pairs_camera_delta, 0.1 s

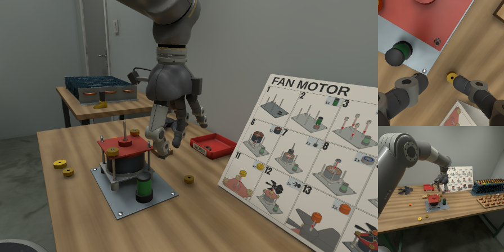R -41 39 489, -4 93 37, 43 -32 85, 33, tips 0 -30 176, 30 125 157, 0 27 178, -30 125 157. Camera 1111, 5 -94 -33

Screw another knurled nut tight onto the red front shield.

position x=+23 y=+15 z=+12 rotation rx=+0.9 ry=-16.3 rz=-6.3 grip=-1 thumb thumb_x=+0 thumb_y=+0 thumb_z=+0 index index_x=+0 index_y=+0 index_z=+0 middle middle_x=+0 middle_y=+0 middle_z=+0 ring ring_x=+0 ring_y=+0 ring_z=+0
